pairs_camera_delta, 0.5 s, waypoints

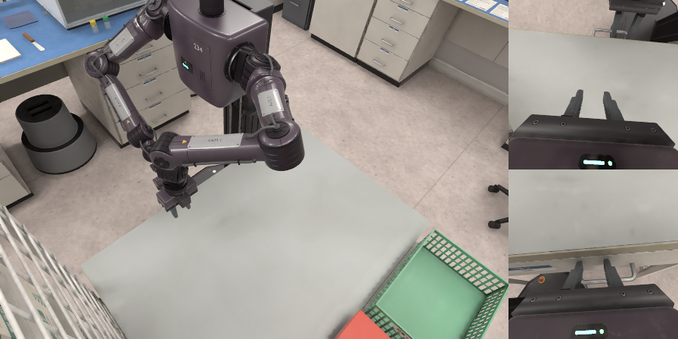R -279 113 1254, 44 86 28, -72 52 -46, 39. L -232 126 1026, -7 61 79, 73 -51 46, 38. Base. Camera 1816, 7 -61 -79

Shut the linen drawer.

R: position x=+9 y=+8 z=-7 rotation rx=-0.6 ry=+0.2 rz=-0.1 grip=-1 | L: position x=+0 y=+0 z=+0 | base forward=+0 left=+0 turn_left=+0.0
